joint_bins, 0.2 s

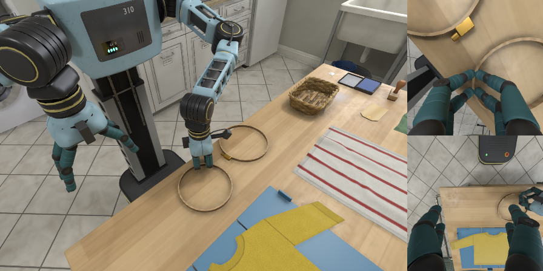R joints 104 58 -90 102 -80 100 135, 468 -263 233, 0 0 -100, 0 100 0, 112, tips 19 -66 131, 19 66 131, -19 66 131, -19 -66 131. L joints 74 8 -90 73 -106 82 34, 489 -21 14, 2 -1 -100, 85 -52 2, 0, tips 18 7 129, 19 -7 130, -19 -9 130, -19 6 131. Torso joints 749. Camera 815 -283 569, -53 45 -71, 68 74 -4

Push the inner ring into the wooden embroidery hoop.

128 128 128 128 128 128 128 255 128 128 128 128 128 128 128 128 128 128 128 128 130 129 129 130 129 130 129 0 128 128 128 128 128 128 128 128 128 128 128 128 128
